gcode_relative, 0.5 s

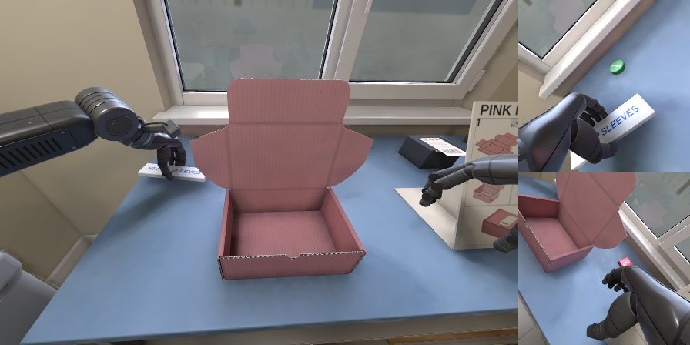R 431 -340 137, 0 1 -100, 92 40 0, 78, tips 14 0 125, 21 93 125, 4 93 126, -13 93 122, -28 95 107. L 703 196 43, 0 0 -100, -98 21 0, 43, tips 16 -16 124, 21 -74 125, 4 -74 125, -13 -73 122, -27 -72 109. Base. Head -4 17. Camera 274 -7 357, 79 -7 -61, -7 -100 2

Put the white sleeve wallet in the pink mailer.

T1 G91 G1 X0.0 Y0.0 Z0.0 A0.0 B0.0 C0.0 S78.0
T2 G91 G1 X-0.5 Y-0.9 Z37.5 A0.0 B0.0 C0.0 S28.9
T2 M100 (thumb) -1.1 0.1 0.7
